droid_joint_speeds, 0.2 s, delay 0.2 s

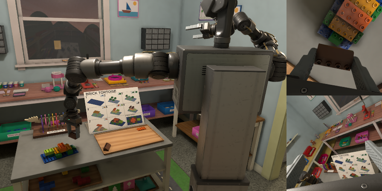R joints 99 24 -50 127 -65 -27 -21, 487 33 696, 55 82 -16, 71 -56 -43, 110. L joints 57 85 -98 71 -50 10 46, 283 734 101, 0 0 -100, 56 83 0, 62. Torso joints 836. Base. Camera -878 341 738, 95 -2 -31, -1 -100 2

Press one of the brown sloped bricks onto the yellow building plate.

[0.00, 0.00, 0.00, 0.00, 0.00, 0.00, 0.00, 0.00, -0.33, -0.16, -0.21, -0.74, 0.37, 0.59, -0.81, 0.52, 0.000, 0.000, 0.000, 0.00]
